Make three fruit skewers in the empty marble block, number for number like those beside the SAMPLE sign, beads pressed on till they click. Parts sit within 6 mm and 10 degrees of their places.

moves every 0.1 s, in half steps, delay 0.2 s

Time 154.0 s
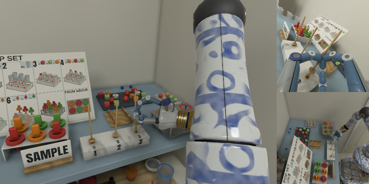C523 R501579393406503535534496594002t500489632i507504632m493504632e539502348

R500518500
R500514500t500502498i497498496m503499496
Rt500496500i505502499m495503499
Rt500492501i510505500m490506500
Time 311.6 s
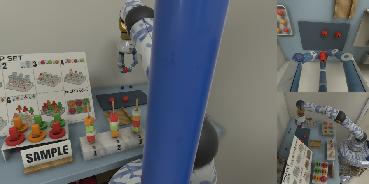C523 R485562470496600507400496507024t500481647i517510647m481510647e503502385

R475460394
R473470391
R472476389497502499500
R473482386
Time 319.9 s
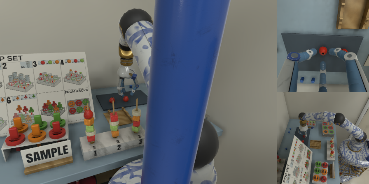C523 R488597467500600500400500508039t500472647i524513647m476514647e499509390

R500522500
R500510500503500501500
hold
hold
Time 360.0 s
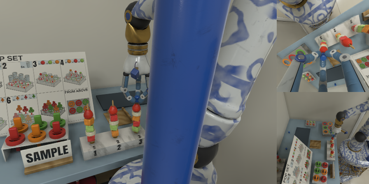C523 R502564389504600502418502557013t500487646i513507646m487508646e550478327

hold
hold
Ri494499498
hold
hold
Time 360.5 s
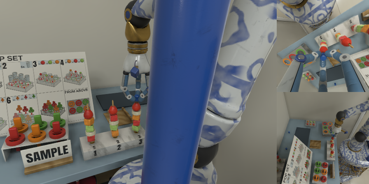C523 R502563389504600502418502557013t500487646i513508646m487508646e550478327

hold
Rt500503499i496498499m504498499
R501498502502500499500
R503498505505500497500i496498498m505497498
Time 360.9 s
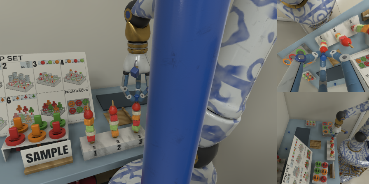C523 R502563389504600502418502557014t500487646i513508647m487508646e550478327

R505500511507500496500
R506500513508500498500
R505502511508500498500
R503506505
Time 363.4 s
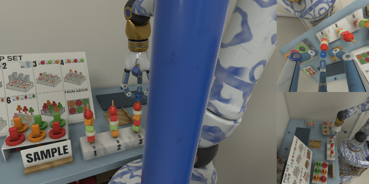C523 R503558392506599509418499557031t500476647i520512647m480512647e551478325

R483496588510530506500
R479514604510532506500
R480522605511534508500
R481528603512536512500
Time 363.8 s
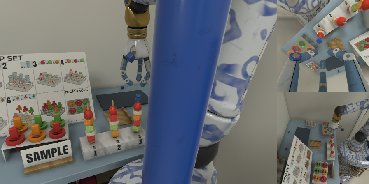C523 R500554405504599513430494571032t500476647i521512647m479512647e539476331

R484528599513536514500
R486528594512534514500
R485526592512532516500
R487526591513532518500
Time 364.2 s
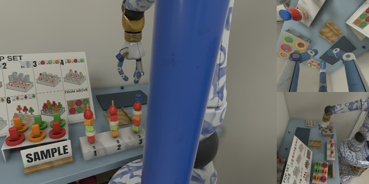C523 R495560429500598519453483587032t500476647i521512647m479512647e522477343

R488526588511532519500
R488526588511532519500e450524553
R486526589511532522500e456528555
R486526589511532522500
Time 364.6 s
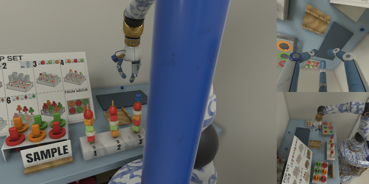C523 R492565445494597525474474593032t500476647i521512647m479512647e511481354

R488528588510530524500
R488528590510530524500
R489528592509530527500
R487532596509528527500
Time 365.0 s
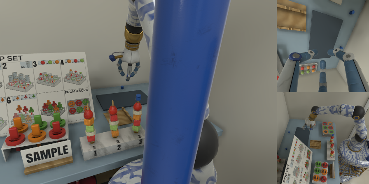C523 R489570464486593533500467594032t500476647i521512647m479512647e504489368

R488536599507526528500
R489540601507524528500
R489544601507524528500
R488554595506520526500
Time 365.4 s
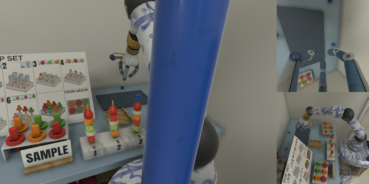C523 R486578487475588540528466590032t500476647i521512647m479512647e504500383

R489560583504518522500
R494554561504512518500
R497542535505508511500
R499526516
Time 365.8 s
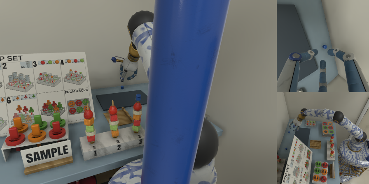C523 R483588503469584545543470585032t500476647i521512647m479512647e506514397

R498512505502502504500
hold
hold
R500500500
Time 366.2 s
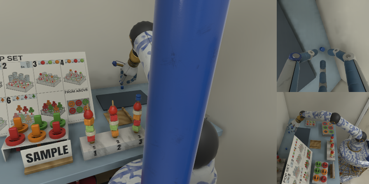C523 R483593506466582547546471584032t500476647i521512647m479512647e506517399

hold
hold
hold
R497516512
R494532525
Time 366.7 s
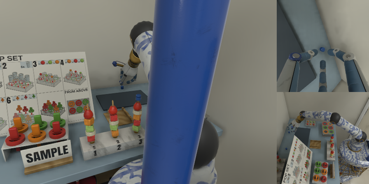C523 R483593506466582547546471584032t500476647i521512647m479512647e507517399

R489544532
R485544529
R486536520
R489524514
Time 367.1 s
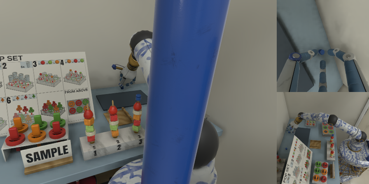C523 R481601512466582547546471584032t500476647i521512647m479512647e506527404

R495510507
hold
hold
Rt500502501i497499500m503498500
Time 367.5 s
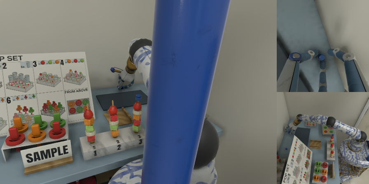C523 R479604513466582547546471584032t500477646i521512647m479512647e506531406

Rt500504501i495498500m505497500
R501504502t500504501i495497500m505497500
Rt500505500i495497500m505497500
R501502502500502500500t500505500i495497500m505497500
Rt500503500i495497500m503498500
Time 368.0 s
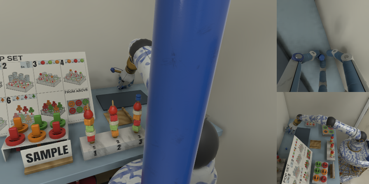C523 R479604514466582547546471584020t500482647i516509647m484509647e506531406

Rt500499500i495497500m501499499
Ri495497500
Ri495497500
Rt500503499i497498498m505496498
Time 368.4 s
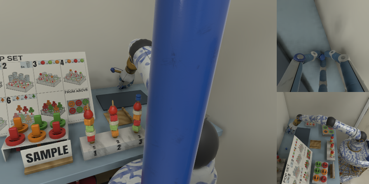C523 R479604514467582547547471583016t500483647i511506647m485510648e506531406

Rt500506498i495497496m508495496
hold
Rm507495497
hold
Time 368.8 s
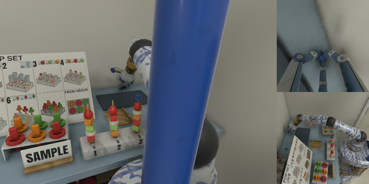C523 R479604514467582547547471583014t500484647i510505647m486509647e506531406

hold
R500478500
R501454497
R500438482500498500500t500504498i496498498m505495497e491458478
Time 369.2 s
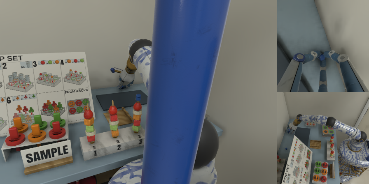C523 R479603514467582547547471583014t500484647i510505646m486509647e506530406

R498438463
R497450435500496500500
R497468408500494500500
R496486393500492500500t500505498i495498498m506495497
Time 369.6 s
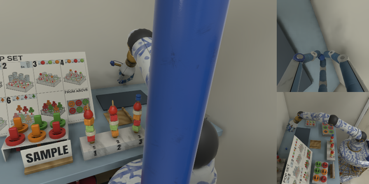C523 R479591507466581547546471584014t500484647i510505646m486509647e504517399

R496496388499490498500
R497506390497492499500
R496512395497494499500
R496518419497496499500
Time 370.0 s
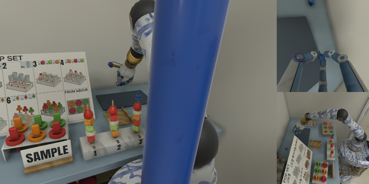C523 R479589484463581546541470586014t500484647i510505647m486509647e507499384

R498518445
R499514471
R500506487498498501500t500504498i497498498m505496497
hold
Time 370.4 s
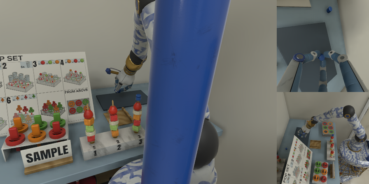C523 R478593471463581545540470587014t500484647i510505647m486509647e510493378

hold
Rm504495498
hold
hold
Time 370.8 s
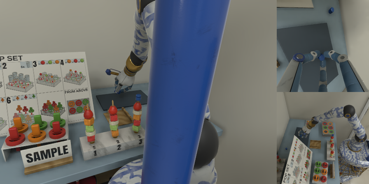C523 R478593471462581545539470587014t500484646i510505646m486509647e511493378

hold
hold
R500516500
R500530500
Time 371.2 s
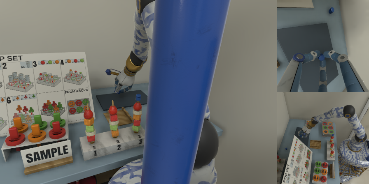C523 R478593471462581544539471587014t500483646i510505646m485508647e511493378

R500536500e495514518
R500532500e496512515
R500524500
R503516501
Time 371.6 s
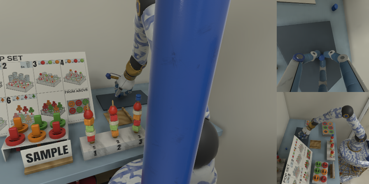C523 R478600471462581544539471587014t500483646i510505646m485508647e510496381

R500508500
hold
Rm506496498
R500502500t500505498m506495497
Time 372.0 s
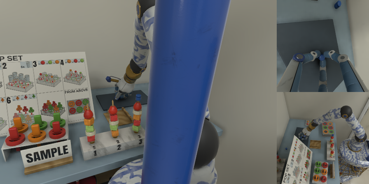C523 R478602471462581545539471587014t500484646i510505646m485509647e511496383

Ri495497498m507495497
hold
Rt500504499i496498498m505496498
Rt500501499i499499499m501498499
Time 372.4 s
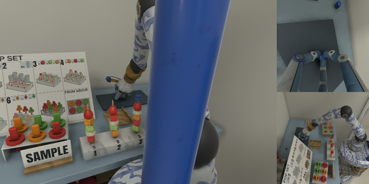C523 R478602471462581545539471587014t500484646i510505647m486509647e511496383

Rt500499500i501500500m499500500
Rt500498500i501501500m499500500
Rt500498500i502501500m498501500
Rt500497501i502501500m497501500
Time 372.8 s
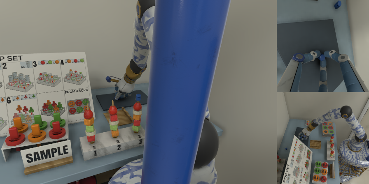C523 R478602471462581545539471587016t500484646i511506647m485510647e511496383

Rt500494501i505503500m495502500
Rt500492501i506504500m495501500
Rt500491501m496500500
Rt500492502m496500500
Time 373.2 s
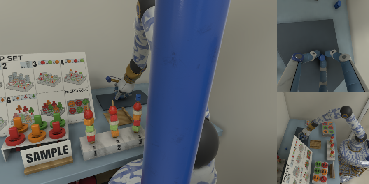C523 R478602471462581545539471587024t500481645i516509647m482512647e511496383

Rt500489502i504502500m495501500
R500500500t500484502i507504500m490504500
Rt500483502m490504500
R499500498t500485502m492503500
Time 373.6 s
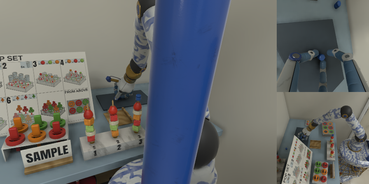C523 R479601471462581545540471587037t500473645i522513647m476513646e511496383

R497500499t500487502m495502500
Rt500495502i499500500m499501500
Rt500507499i490494496m511495497
Rt500516496i480489491m522489492
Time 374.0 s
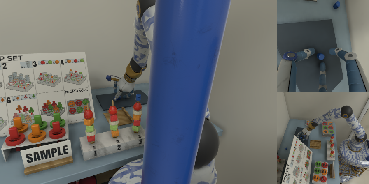C523 R479600471462581545540471587047t500467646i524514647m471516646e511496382

Rt500521492i475486486m527485487
Rt500516494i485491491m518489491
Rt500490505i518510508m485508507
Rt500486506i524513509m481510508
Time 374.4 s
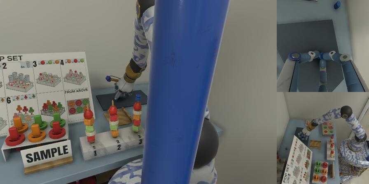C523 R478601471462581545539471587008t500483641i506504638m490506640e511496382

R500500500t500485505i522513508m480511507
Rt500495501i507504502m493504502
R500498500t500497501m501500500
R500482500i497498500
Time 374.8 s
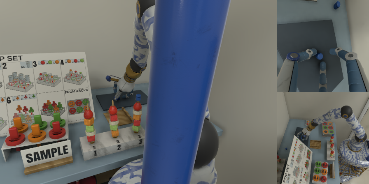C523 R478601471462581545539471587045t500471646i527516647m473516647e511496382

R500460500
R499444498497500499500t500501500
R499442498494502496500
R498454501486502489500
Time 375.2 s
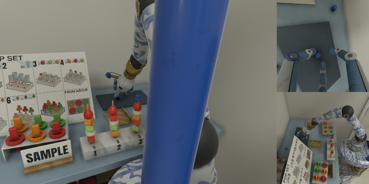C523 R478594471462581544539471587043t500470647i525514647m475515647e510494378

R498472501478504482500
R497486499472506478500
R497492499471506476500
R497496499471506476500
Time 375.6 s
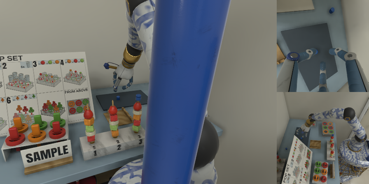C523 R478587470472590533539480590042t500471647i524514647m475515647e502495376

R497502499470506475500
R497508499471506476500
R497514499472506478500
R499518498478504482500
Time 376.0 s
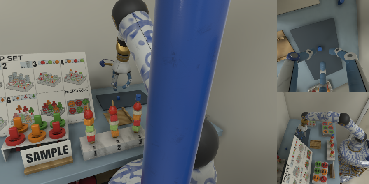C523 R478587469489599513540492591042t500471647i524514647m475515647e494505383

R498522496485502487500
R499518498492502493500
hold
R500504500497500499500
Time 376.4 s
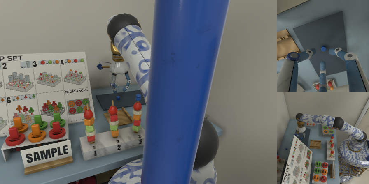C523 R478591468500600501541499591042t500471647i524514647m475515647e491513389

hold
hold
hold
hold
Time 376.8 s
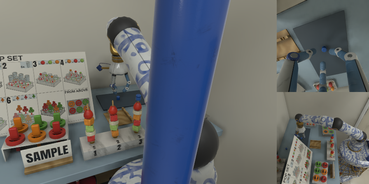C523 R478592468500600500541500591042t500471647i524514647m475515647e491514389

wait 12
R500502500
R500514504
R499528507
R498538505
R500542500
R500534500
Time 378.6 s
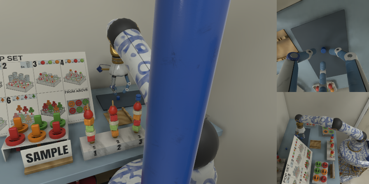C523 R478596469500600500541500591042t500471647i524514647m475515647e490517391

R500524500
R500512500
hold
hold
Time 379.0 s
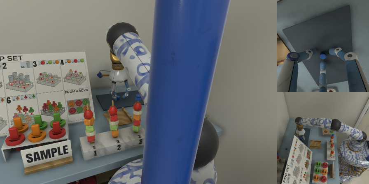C523 R478602469500600500542500591042t500471647i524514647m475515647e490518392

Rt500506500i495497500m505497500
R500500500
Rt500506500i494497500m505497500
Rt500506500i494497500m505497500
Rt500506500i494497500m505497500
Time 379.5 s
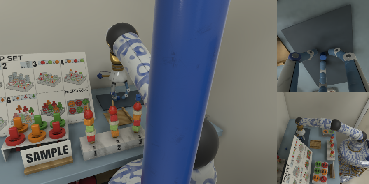C523 R478602469500600500541500591032t500476647i521512647m479513647e490518392

Rt500506499i494497499m505497499
Rt500506499i494497499m505497499
Rt500505500i495497500m505497500
Rt500502500i498498500
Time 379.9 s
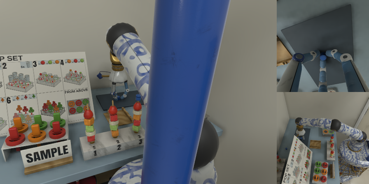C523 R478602469500600500541500591018t500484647i514508647m485509647e490518392

Rt500502499i496497498m503498498
Rt500504497i494496496m505497496
hold
Ri495497497
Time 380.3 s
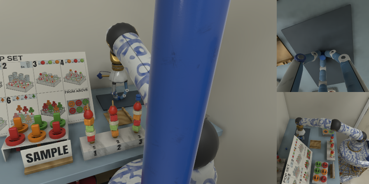C523 R478602469500600500541500591014t500485647i512507647m486508647e490518392

hold
hold
hold
R500478500
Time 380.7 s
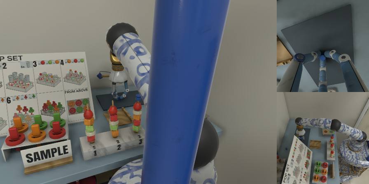C523 R478602469500600500541500591014t500485646i512507647m486508646e490518392

R500452500
R501422497500498500500
R502404495500496500500
R502394486500494500500
